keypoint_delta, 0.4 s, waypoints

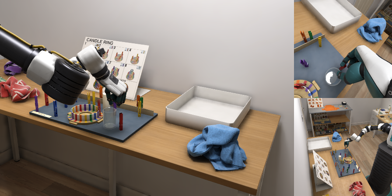R -112 458 1140, -12 95 29, 99 15 -6, 6, tips 15 32 124, 16 62 125, 6 44 74, -10 40 66, -21 39 59. Base. Camera 586, 1 36 93, 100 -3 0

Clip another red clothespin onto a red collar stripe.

R479508466565492534547492511t500500500i499500500m500500499l500500500 B500500500
